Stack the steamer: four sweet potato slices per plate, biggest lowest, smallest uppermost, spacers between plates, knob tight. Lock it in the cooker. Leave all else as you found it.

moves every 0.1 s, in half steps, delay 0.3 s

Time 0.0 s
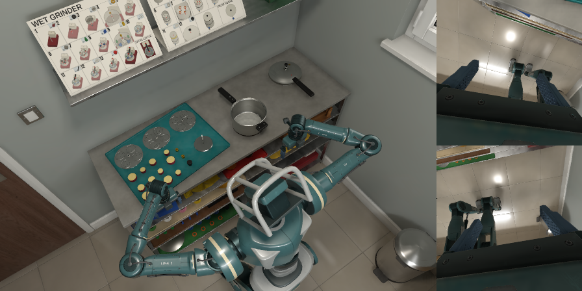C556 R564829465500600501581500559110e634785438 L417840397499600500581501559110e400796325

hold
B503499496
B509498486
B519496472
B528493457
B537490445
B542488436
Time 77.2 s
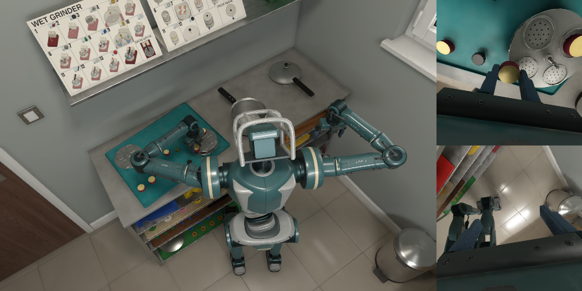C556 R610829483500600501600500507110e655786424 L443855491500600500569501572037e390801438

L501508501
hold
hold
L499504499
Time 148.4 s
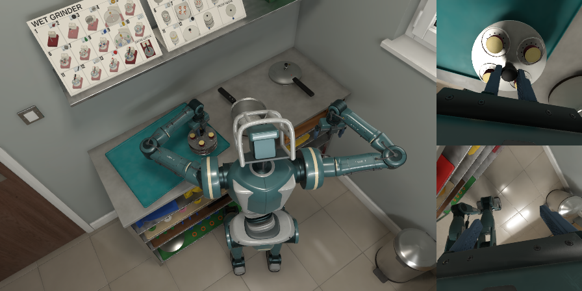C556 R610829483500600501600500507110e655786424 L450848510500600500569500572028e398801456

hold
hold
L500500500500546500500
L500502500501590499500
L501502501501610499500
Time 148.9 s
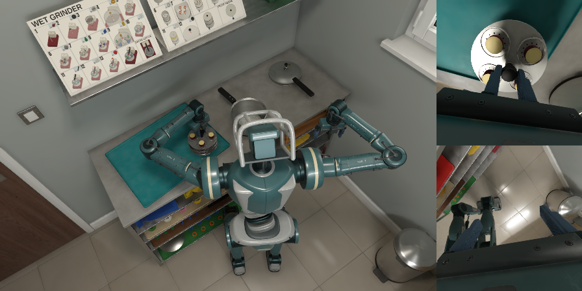C556 R610829483500600501600500507110e655786424 L450849510500600500569500572028e398802456

L501502501501612499500e500496497
L501502501501612499500
L501502501501612499500
L501502501500610497500
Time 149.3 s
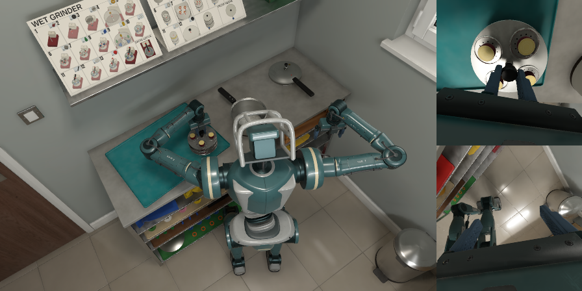C556 R610829483500600501600500507110e655786424 L450849510499600500596500529028e398802456

L501502501500610497500
L501502501500610497500e500500500
L501502501500612497500
L500502500500612497500
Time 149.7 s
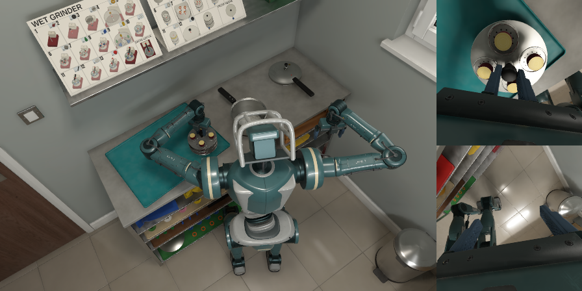C556 R610829483500600501600500507110e655786424 L450849510499600500587501450028e399802456

L501502499500612497500
L501502499499612499500e497500500
L501502499500612500500
L500502500501610499500
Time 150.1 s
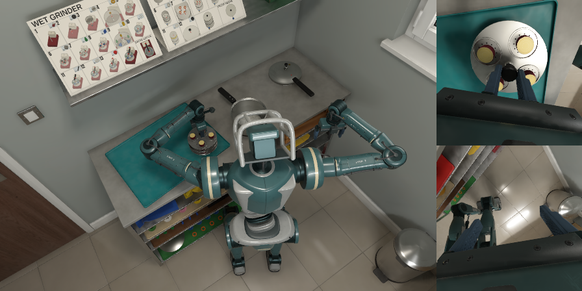C556 R610829483500600501600500507110e655786424 L450849510499600500534501406028e398803456

L500502500499612499500e499500501
L500502500500612500500
L500502500501612499500
L500502500500610500500
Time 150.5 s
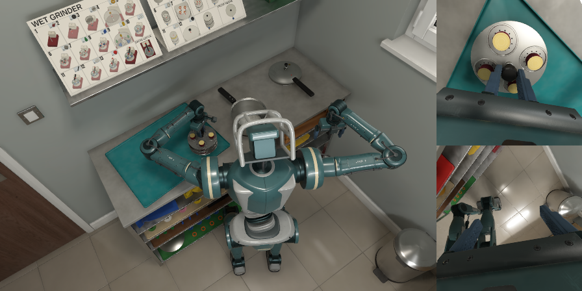C556 R610829483500600501600500507110e655786424 L450849510500600501447500415028e398803456

L500502500500612500500e497498500
L500502500500612497500
L500502500500604497500
L500502500501566499500
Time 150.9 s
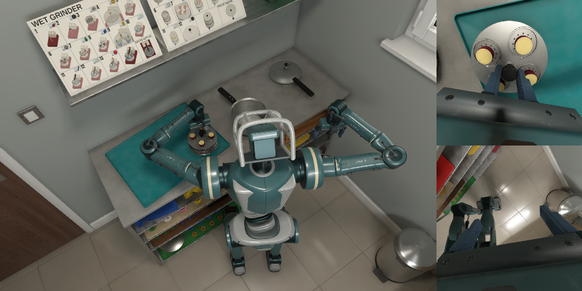C556 R610829483500600501600500507110e655786424 L450849510499600500402499481028e398803456

L500502500499526499510
hold
hold
hold
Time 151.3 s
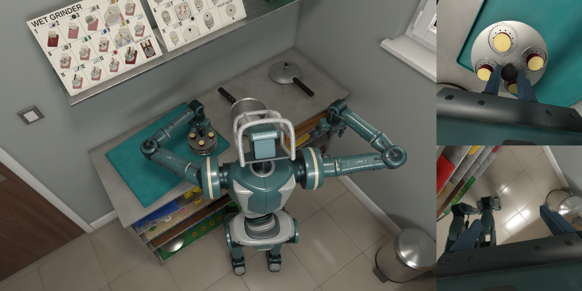C556 R610829483500600501600500507110e655786424 L450849510499600500410499544028e398803456

L500498500501492499500
L500500500500454500500
L500500500500414500500e497494500
L500500500500396500500
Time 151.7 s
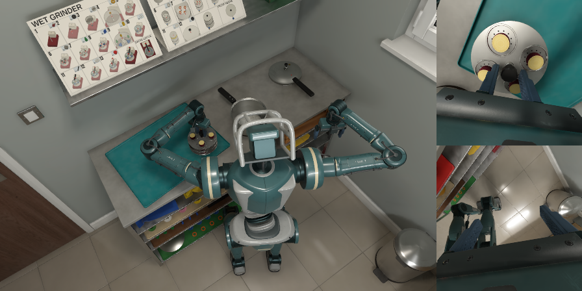C556 R610829483500600501600500507110e655786424 L450850510500600500413500549038e399803456

L500498500500392500500
L503500500499390501500
L501500501499388501500
L500500500499388501500e499496501
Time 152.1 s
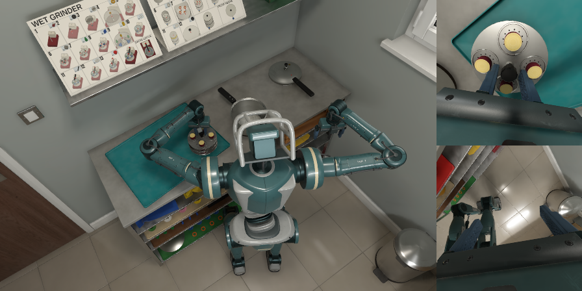C556 R610829483500600501600500507110e655786424 L450850510500600500400500499038e398803456

L500500500500388500500
L500500500500390500500
L500502500500390500500e499498501
L500500500499390501500
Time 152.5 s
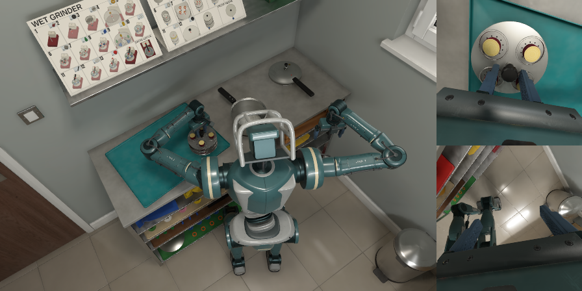C556 R610829483500600501600500507110e655786424 L450849510500600500424500435038e398803456

L500500500499388501500
L501500501500390500500
L500500500500390500500e497496500
L500500500499390499500
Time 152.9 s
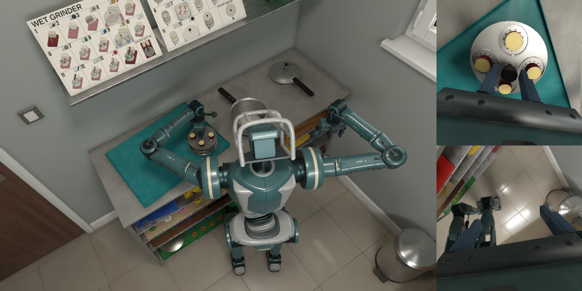C556 R610829483500600501600500507110e655785424 L450850510500600500505500400038e398803456

L499500501499390499500
L499500501500390500500
Re500502500 L500500500499388501500e500494500
L500500500499388501500
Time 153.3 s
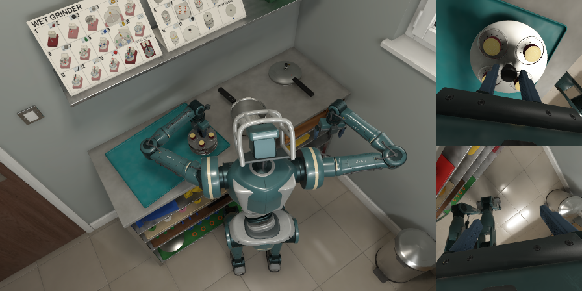C556 R610829483500600501600500507110e655785424 L450849510500600500575500434038e398802456

L500500500500388500500
L499500499500390500500
L499500499500390500500e500498497
L500500500500390500500
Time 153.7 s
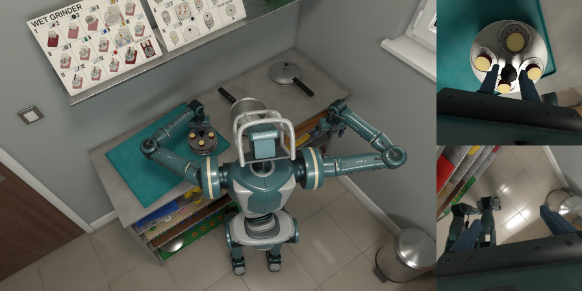C556 R610829483500600501600500507110e655785424 L450850511500600500600500509038e398802456

L500500500500388500500
L500500500499388499500e501498501
L500500500499390499500
L500500500499390501500
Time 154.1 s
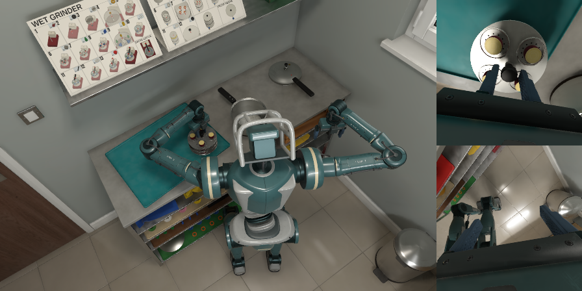C556 R610829483500600501600500507110e655786424 L450850510500600501563500578038e398802456

L499500499499396501500e500494497
L500500500500434500500
hold
hold
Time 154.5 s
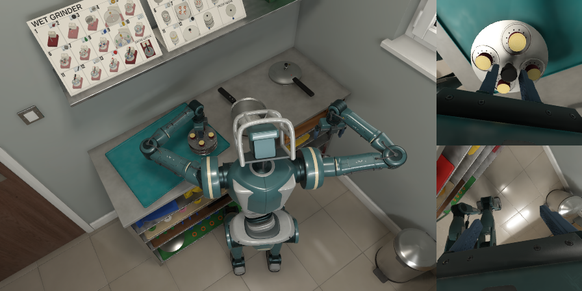C556 R610829483500600501600500507110e655785424 L450850510500600500497500600038e398802456

L500500500500500500462
hold
hold
hold
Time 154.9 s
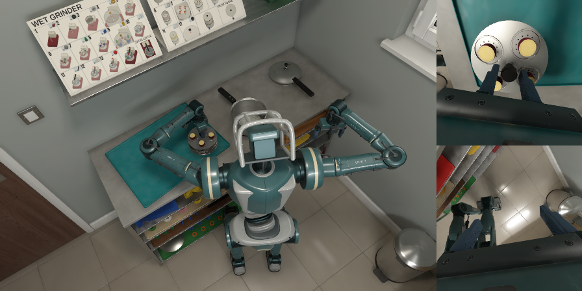C556 R610829483500600501600500507110e655786424 L450850510500600500459500591038e398801456

hold
hold
L500500500500546500500
L500500500500590500500
L500500500500610500500
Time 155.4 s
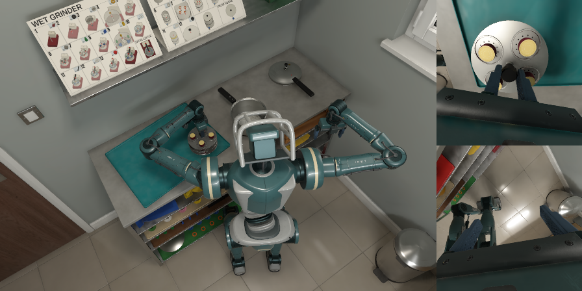C556 R610829483500600501600500507110e655786424 L450850510500600500459500591028e398801456

L500500500501610499500
L500500500501612499500e501500501
L501500501501612499500
L501500501501610499500
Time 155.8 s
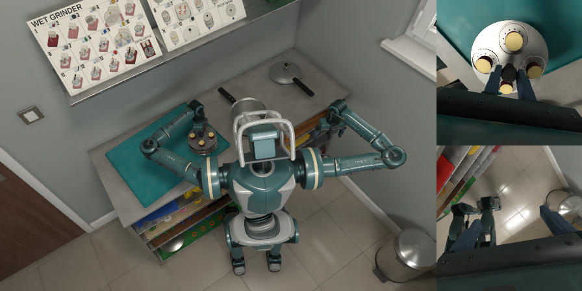C556 R610829483500600501600500507110e655786424 L450850510500600500518500598028e398802456

L501500501501610499500e500500500
L501500501501612499500
L500500500501612499500
L500500500500610497500
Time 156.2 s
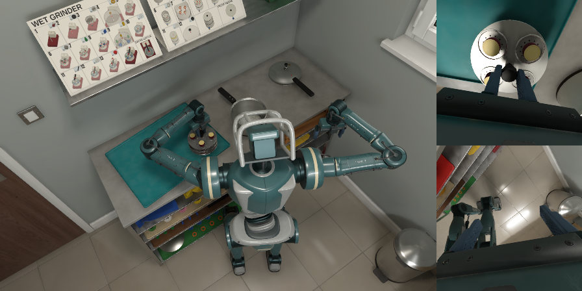C556 R610829483500600501600500507110e655786424 L450850510500600500578501563028e399802456

L501500501500610497500e496498499
L501500501500612497500
L501500501500610497500
L500500500500610497500
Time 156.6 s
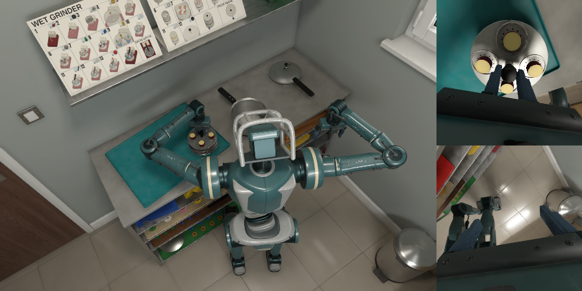C556 R610829483500600501600500507110e655785424 L450850510499600500599501487028e399803456

L501500499500610497500e497498497
L501500499500610497500
L500500500500612497500
L500500500499610499500
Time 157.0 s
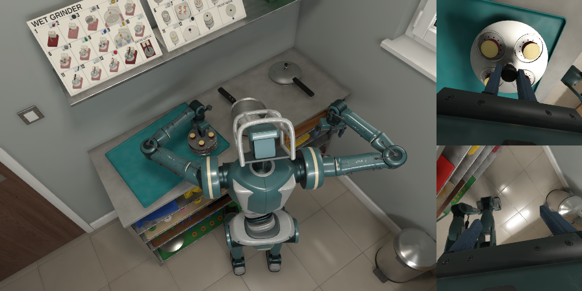C556 R610829483500600501600500507110e655785424 L450850510499600501551501414028e399803456

L500500500499610499500
L500500500499610499500e499496501
L500500500500610500500
L500500500500612500500
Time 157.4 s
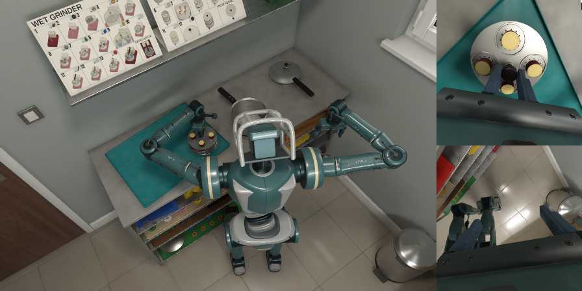C556 R610829483500600501600500507110e655785424 L450850510500600501483501401028e398803456

L500500500500610500500
L500500500500610500500
L500500500501612499500e497496500
L500500500501612499500
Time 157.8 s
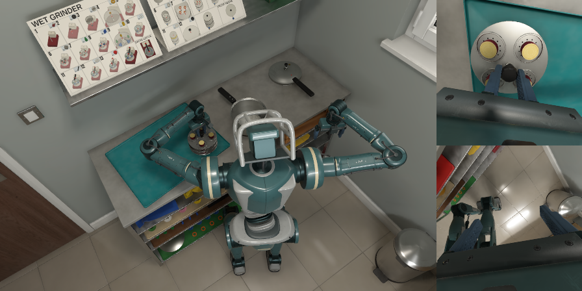C556 R610829483500600501600500507110e655785424 L450850510500600500412500452028e398803456

L500500500501604499500
L500500500501566499500
L500500500501526499510
hold
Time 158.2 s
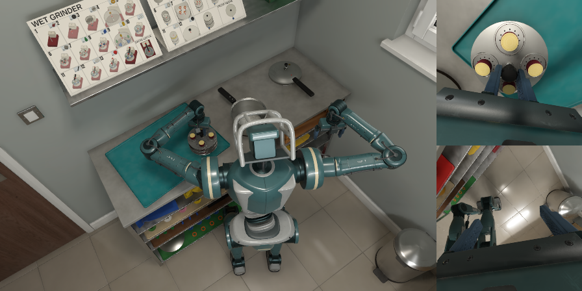C556 R610829483500600501600500507110e655786424 L450850510500600500405500530028e398803456

hold
hold
L500500500500492500500
L500500500500456500500
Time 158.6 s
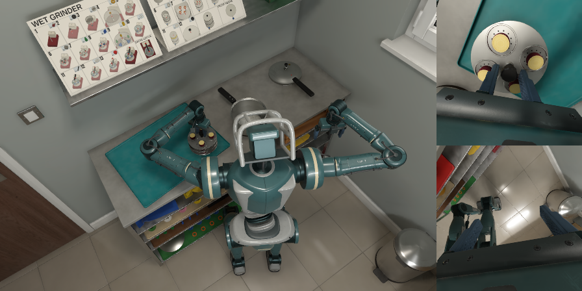C556 R610829483500600501600500507110e655786424 L450850510500600500413500549038e398803456

L500500500500414500500
L500500500497394500500e500496503
L500500500497390500500
L501500501500390500500
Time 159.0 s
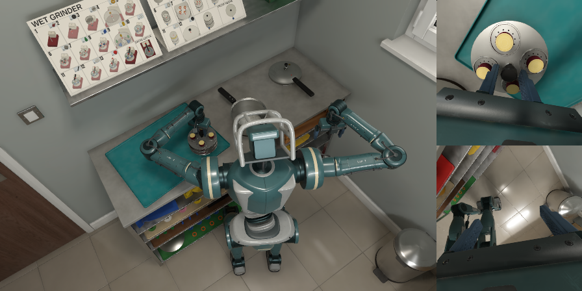C556 R610829483500600501600500507110e655786424 L450850510500600501407500537038e398803456

L503500500500390500500
L500500500499388501500e499496501
L500500500499390501500
L500500500500388500500
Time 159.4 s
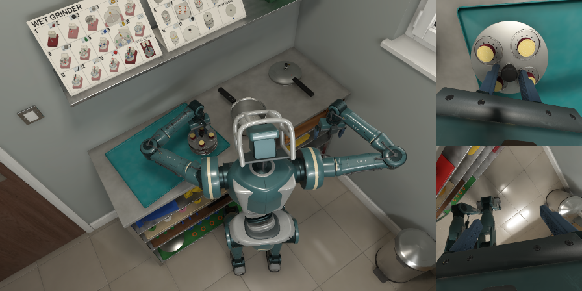C556 R610829483500600501600500507110e655786424 L450850510500600500413500451038e398803456

L500500500500390500500e499498501
L500500500499390501500
L501500501499390501500
L501500501500388500500e499498501
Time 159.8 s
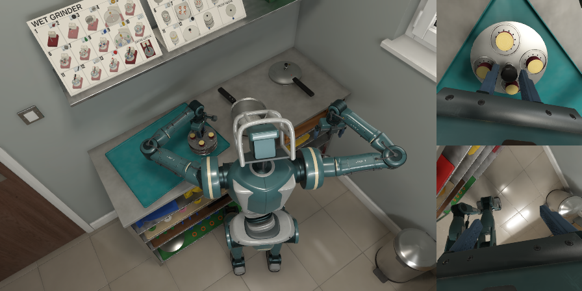C556 R610829483500600501600500507110e655786424 L450850510500600501475501403038e398803456

L500500500500390500500
L499500499500390500500
L499500501499388499500e497498500
L499500501499390499500
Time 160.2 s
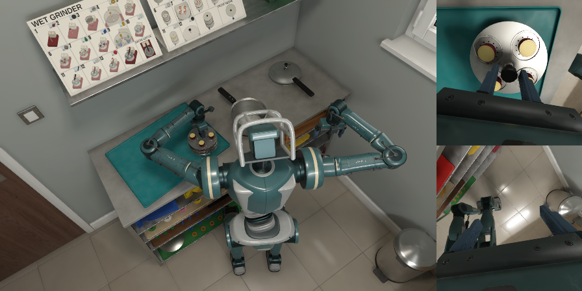C556 R610829483500600501600500507110e655785424 L450850510500600500552500415038e399803456

L500500500500390500500
L499500499499390501500
Re500502500 L500500500499390501500e500494500
L500500500500388500500
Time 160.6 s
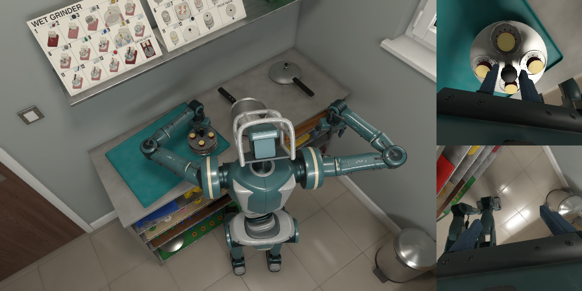C556 R610829483500600501600500507110e655785424 L450850511500600500598500479038e398802456

L500500500500388500500
L499500499499390499500
L500500500499390499500
L500500500499390501500e500494497
